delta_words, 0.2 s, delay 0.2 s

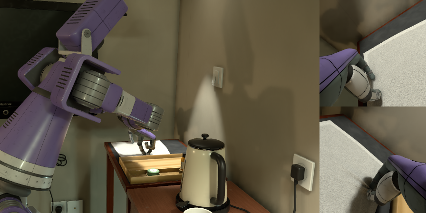R -45 516 1611, 0 100 1, 94 0 33, 0, tips 16 38 122, 16 56 123, 6 44 71, -10 40 63. L -103 514 1813, 0 100 0, -91 0 -41, 16, tips 15 -24 125, 15 -66 125, 6 -44 74, -10 -40 66. Base. Camera 531, 1 18 98, 100 -4 0

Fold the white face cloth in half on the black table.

R down 2 tipaway 0t501512496i502489496m500500495r500501495 L left 1 down 4 tipaway 0 close 16t502477494i503520494m500500495r500500495 B500500500
